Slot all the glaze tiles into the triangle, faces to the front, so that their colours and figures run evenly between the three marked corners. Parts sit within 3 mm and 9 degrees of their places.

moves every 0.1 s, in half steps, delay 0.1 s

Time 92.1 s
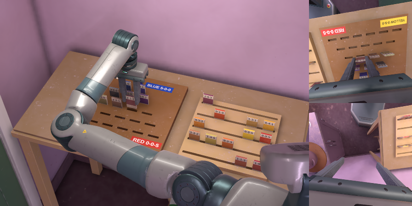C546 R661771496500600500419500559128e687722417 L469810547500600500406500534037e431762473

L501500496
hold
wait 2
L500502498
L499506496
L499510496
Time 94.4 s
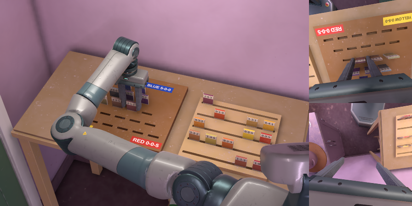C546 R661771496500600500419500559128e687722417 L469816546500600499406500534046e431764472

L504448499
L516436498
L540436502
L576450503
L604470507
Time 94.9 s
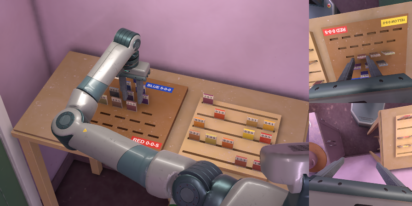C546 R661771496500600500419500559128e687722417 L473805547500600500406500534046e433757476

L620486507
L626494508
L626496508e557394555
L628498508
L630498508
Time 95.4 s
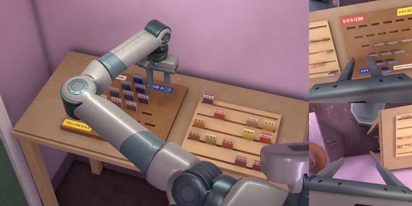C546 R661771496500600500419500559128e687721417 L499802549499600500406499534046e444733488

L630498508
L630498508
L626502508
L618506507
L596510506e583478542
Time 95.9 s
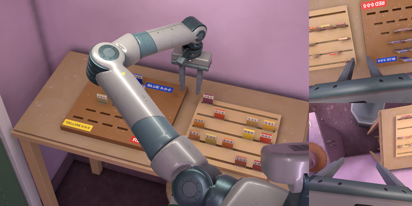C546 R661771496500600500419500559128e687721417 L530803552499600499406499534046e465717500

L566516503
L536516501
L516510498
L505502497502500498500
hold
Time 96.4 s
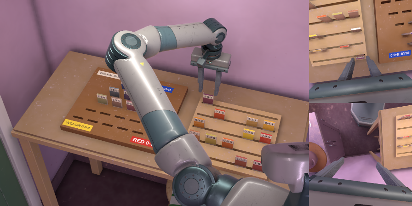C546 R661771496500600500419500559128e687721417 L539806553500600499406500534046e472716504

L500498498
hold
L500508498
L500526498
L500544498
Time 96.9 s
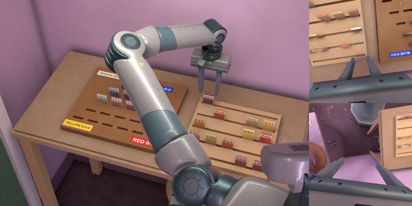C546 R661771496500600500419500559128e687721417 L539808553500600500406500534046e472717504

L500552498e521504511
L500542498e523496509
L501524496
hold
hold
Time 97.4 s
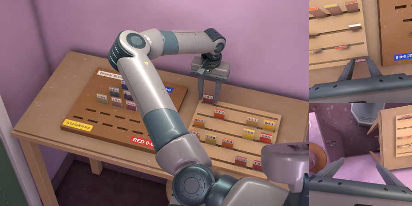C546 R661771496500600500419500559128e687721417 L539816553500600500406500534046e475717505

L500496498500500500483
hold
hold
hold
L501488496
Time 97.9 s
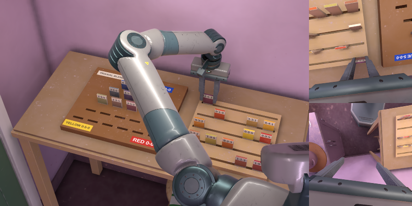C546 R661771496500600500419500559128e687721417 L539816553500600500406500534037e475717506

L499466496500500500491
L496440497
L493412495
L475406492
L444418484
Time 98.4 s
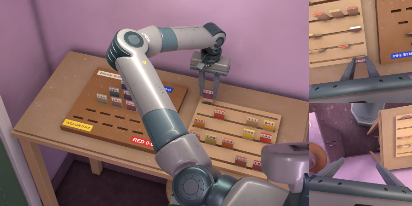C546 R661771496500600500419500559128e687721417 L537803553500600500406500534037e471713502

L410444479
L387470474
L377486472
L373496472
L375498472
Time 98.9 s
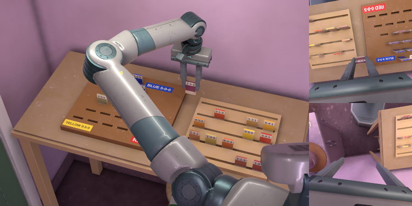C546 R661771496500600500419500559128e687721417 L514796548501600500406501534037e450722491

L373500470
L377506470
L381520471e448648452
L398536475e469634459
L428556482e482600467
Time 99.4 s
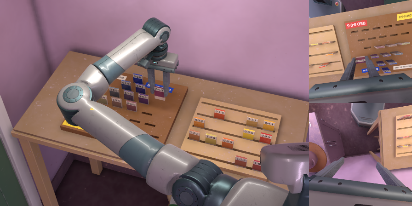C546 R661771496500600500419500559128e687722417 L490798543502600500406501534037e435754479

L459562488e489560476
L483554494e496532487
L493536495e497512493
L498518498
hold
